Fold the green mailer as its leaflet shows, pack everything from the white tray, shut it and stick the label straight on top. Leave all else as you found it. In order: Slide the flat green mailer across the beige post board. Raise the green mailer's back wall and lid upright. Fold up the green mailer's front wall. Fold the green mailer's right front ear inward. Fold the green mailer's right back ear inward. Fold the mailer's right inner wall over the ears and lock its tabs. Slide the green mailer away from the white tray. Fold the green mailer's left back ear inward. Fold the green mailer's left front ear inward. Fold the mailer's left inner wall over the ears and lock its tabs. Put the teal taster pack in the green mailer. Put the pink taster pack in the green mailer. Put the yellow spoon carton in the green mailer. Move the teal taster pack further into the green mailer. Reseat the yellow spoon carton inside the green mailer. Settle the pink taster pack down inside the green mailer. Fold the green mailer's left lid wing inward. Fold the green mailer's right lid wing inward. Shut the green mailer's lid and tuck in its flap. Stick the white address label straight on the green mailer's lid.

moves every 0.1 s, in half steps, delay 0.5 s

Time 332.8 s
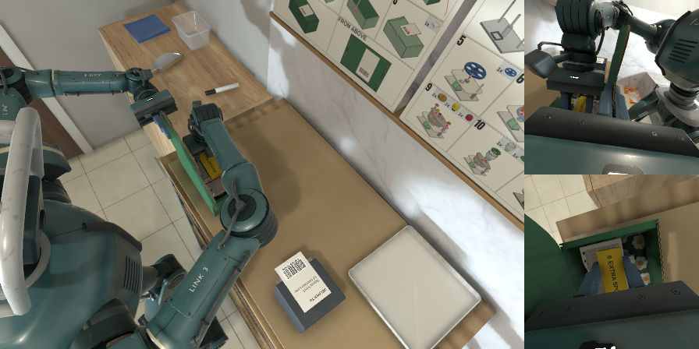C558 R461691382483597518583504556039e498624303 L446659376556507417417503444002e347638396

hold
R500506500
R500512500
hold
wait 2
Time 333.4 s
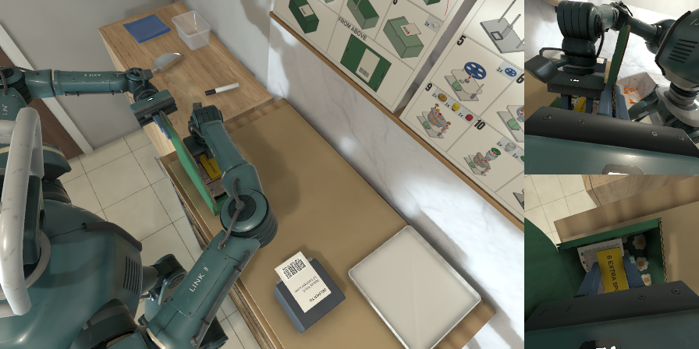C558 R461692382483597518583504556039e498625303 L446659376556507417417503444002e347638396

hold
hold
hold
hold
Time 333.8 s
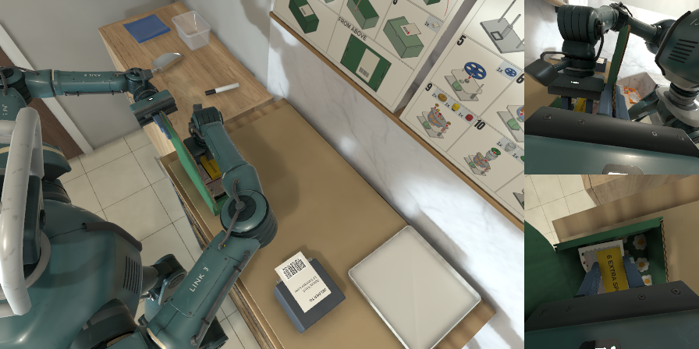C558 R461693382483597518583504556039e498625303 L446659376556507417417503444002e347638396

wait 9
R502502499
R508502494
R513502489
R516502486
R517502484
R517502484
R516502486
R510500493
R505502497
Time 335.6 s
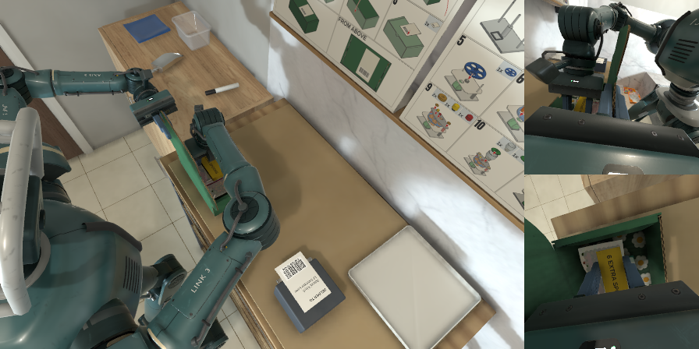C558 R462693381483597518583504556039e499625302 L446659376556507417417503444002e347638396

hold
hold
hold
hold
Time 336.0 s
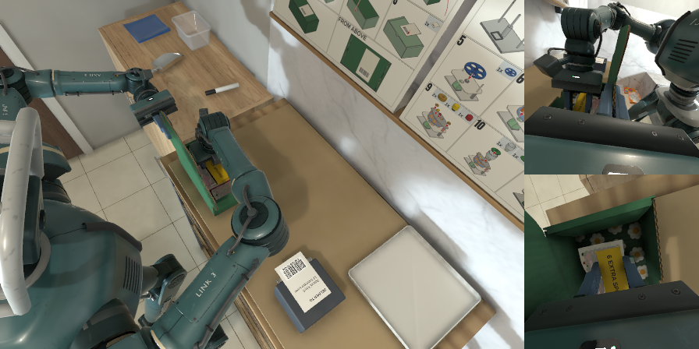C558 R466693378483597518583504556039e503624300 L446659376556507417417503444002e347638396

hold
hold
hold
hold
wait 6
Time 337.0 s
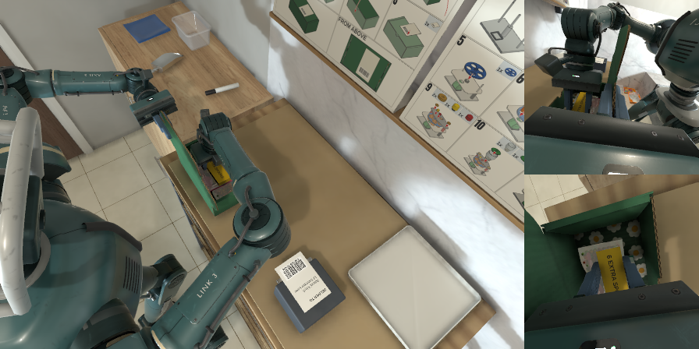C558 R466693377483597518583504556039e504624299 L446659376556507417417503444002e347638396

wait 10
R498502501
R495504505
R491504508
R487502509
hold
hold
hold
hold
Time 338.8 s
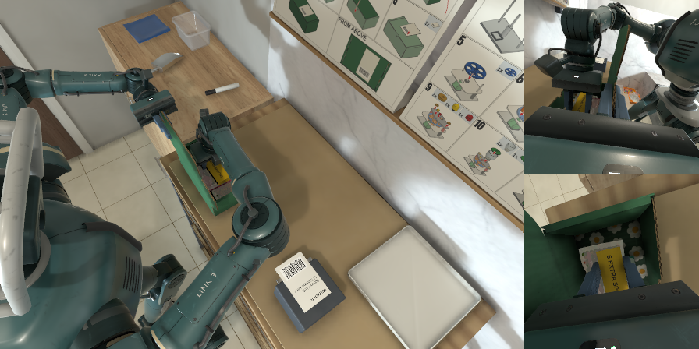C558 R466694378483597518583504556039e503624300 L446659376556507417417503444002e347638396

hold
R500502500500500500509
hold
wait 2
R500492500500500500504
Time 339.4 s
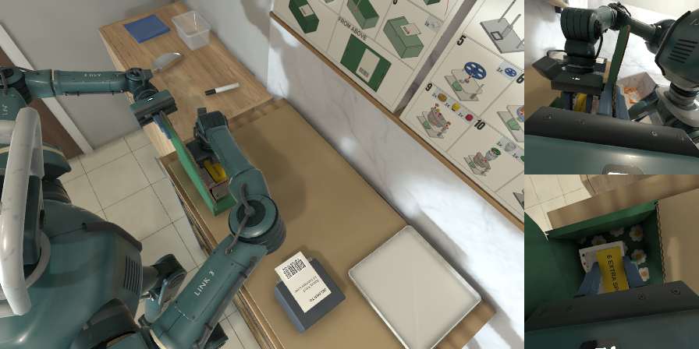C558 R464694379483597518583504556039e502625301 L446659376556507417417503444002e347638396

R500472500
R502448501
R513430498
R528426489
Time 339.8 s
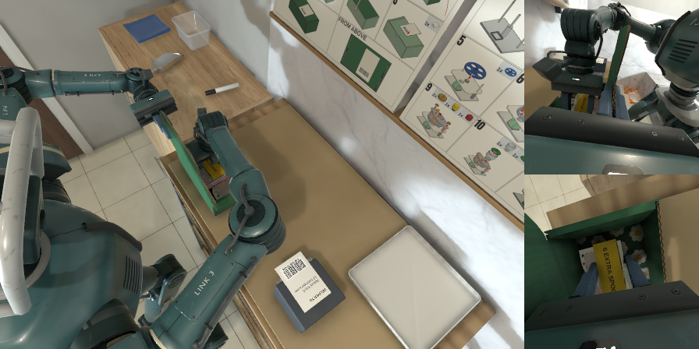C558 R464694379483597518583504556048e502625301 L446659376556507417417503444002e347638396

R547446466
R559468446
R564482437
R564486435e553480432
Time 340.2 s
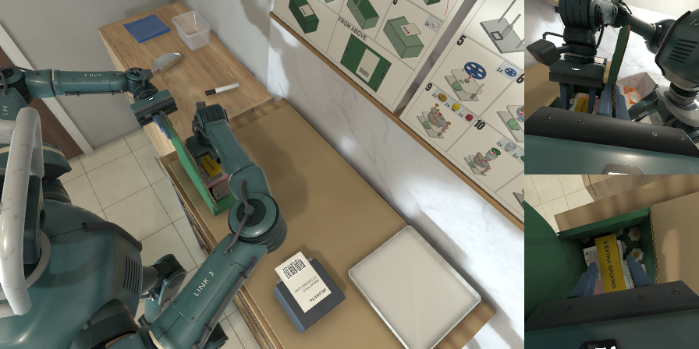C558 R465688379483597518583504556052e502622300 L446659376556507417417503444002e347638396

R567488434
R558490442
R533494466
R509498490
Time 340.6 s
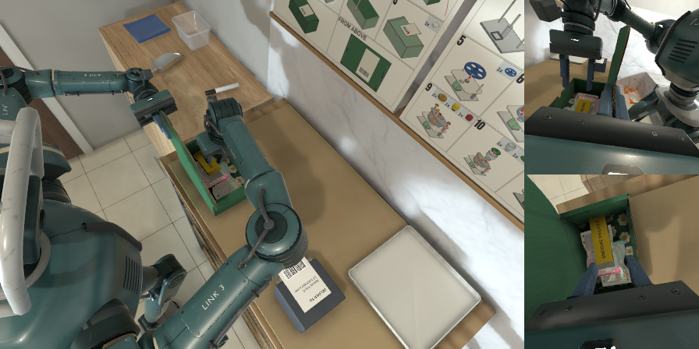C558 R475676371483597518583504556052e509615292 L446659376556507417417503444002e347638396

hold
hold
hold
hold
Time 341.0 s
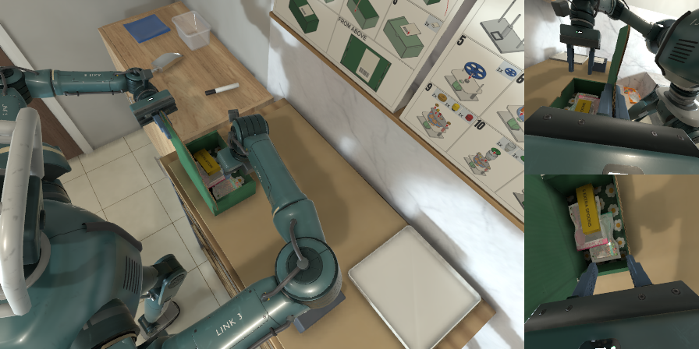C558 R488673358483597518583504555052e520612278 L446659376556507417417503444002e347638396

hold
R483530495496500499489
R468558489491500495484
R467568491491498495500
R477566493495500496500
R487562494496500499500
